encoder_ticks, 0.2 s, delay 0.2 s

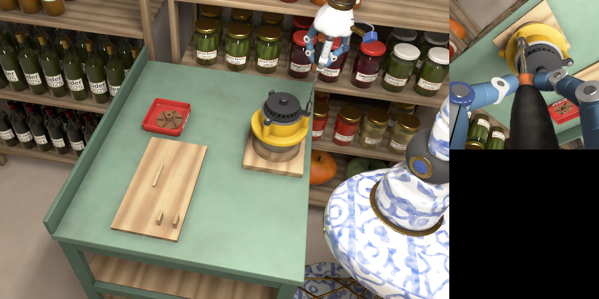R joints 44 -5 -4 115 3 68 -74, 292 -240 320, 7 1 -100, 91 42 7, 18, tips 0 -14 145, 16 9 145, -16 9 145. Torso joints 586. Base. Camera 386 595 879, 10 -67 -73, -98 -18 3
2547,1990,2001,3353,2082,2821,1210,18,0,-14,145,16,9,145,-16,9,145,586,0,0,2048

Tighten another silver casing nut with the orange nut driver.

2647,1971,2123,3374,2055,2798,1886,4,1,-9,143,-10,4,130,11,2,130,586,0,0,2048
